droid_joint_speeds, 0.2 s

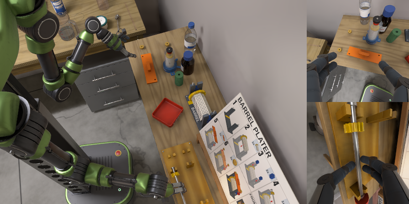R joints 18 1 98 0 -99 -29, 540 -323 34, 63 12 -77, 75 15 64, 12, tips 0 -14 146, 12 14 147, -12 16 147. L joints 46 -18 143 47 -106 67, 379 382 217, 54 30 -79, 31 -94 -14, 92, tips 0 56 145, 12 -54 146, -12 -54 146. Torso joints 787. Base. Camera 492 -590 1356, -2 49 -87, 99 -9 -7

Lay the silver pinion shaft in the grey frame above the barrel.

[0.00, 0.00, 0.00, 0.00, 0.00, 0.00, 1.00, 0.000, 0.018, -0.002, 0.000, -0.009, 0.000, 0.000, -0.014, 0.000, 0.00, 0.00, 0.00, 0.00, 0.00, 0.00, 0.26, 0.000, 0.000, 0.000, 0.000, 0.000, 0.000, 0.000, 0.000, 0.000, 0.000, 0.000, 0.000, 0.00]
